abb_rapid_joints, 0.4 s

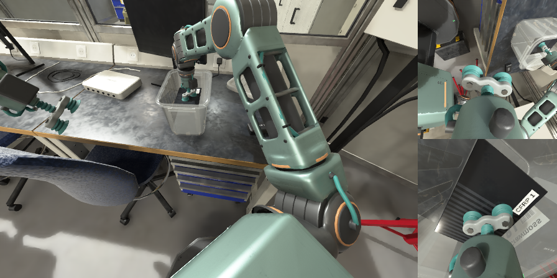R joints 132 7 0 72 10 -61 157, 653 -320 132, -2 -1 -100, 16 -99 0, 0. L joints 144 27 64 96 40 -59 44, 473 50 332, -9 -51 -85, 60 -71 36, 40. Torso joints 587. Camera 113 -44 544, 53 -37 -76, -58 -82 0
T_ROB_R: MoveAbsJ [132.2,6.7,-0.2,71.8,10.0,-60.9,157.1], vmax, fine, tool0;
T_ROB_R: g_MoveTo 0.0;
T_ROB_L: MoveAbsJ [144.3,26.9,64.2,96.3,40.3,-59.5,44.2], vmax, fine, tool0;
T_ROB_L: g_MoveTo 40.0;
Set_torso [586.6];

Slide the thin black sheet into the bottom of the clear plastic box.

T_ROB_R: MoveAbsJ [125.3,8.0,1.7,73.6,10.6,-51.9,157.0], vmax, fine, tool0;
T_ROB_L: MoveAbsJ [144.4,27.0,64.2,96.3,40.3,-59.5,44.1], vmax, fine, tool0;
